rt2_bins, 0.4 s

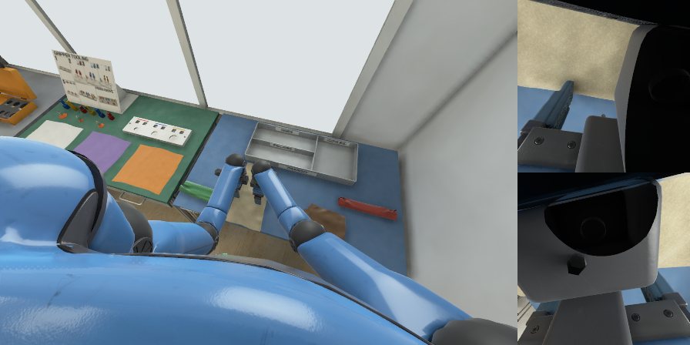R 476 125 34, 1 0 -100, 100 0 1, 85. L 483 237 23, 1 1 -100, -100 -1 -1, 85. Base. Camera 95 20 897, 49 15 -86, 29 -96 0

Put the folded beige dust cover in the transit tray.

0 128 130 118 128 128 128 26 128 128 122 127 128 128 26 128 128 128
